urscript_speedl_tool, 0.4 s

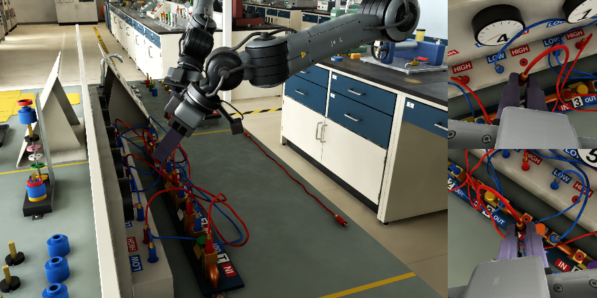R -133 326 1003, -31 81 -50, -89 -7 45, 11. L -123 318 743, -60 80 0, 12 9 99, 11. Base. Camera 493, 0 39 92, 100 0 0

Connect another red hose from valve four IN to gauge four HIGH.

speedl(in_tool([0.002, 0.016, 0.096, 0.00, 0.32, 0.21]), a=5) # right
rq_move(254) # right
speedl(in_tool([0.032, 0.008, 0.130, 0.00, 0.31, -0.31]), a=5) # left
rq_move(254) # left
set_base([0.000, 0.000, 0.000])
